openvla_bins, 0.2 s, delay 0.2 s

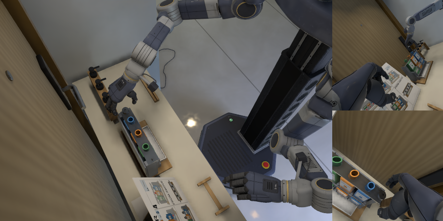R -158 -15 1002, 1 49 87, -85 47 -26, 66, tips 15 6 124, 23 87 125, 6 87 125, -10 40 66, -21 39 60. L 203 224 798, -56 32 77, 81 42 42, 26, tips 15 -18 125, 15 -76 125, 6 -43 74, -10 -40 66, -21 -39 60. Base. Camera 1058, -1 -50 -87

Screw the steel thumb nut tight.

129 129 129 128 121 116 94 128 130 128 128 126 128 128 125 128 128 128 128 128 128 128 128 128 128 128 128 128 70 128 128 128 128 128 128 128 128 128 128 128 128 128 128 128 128 128 128
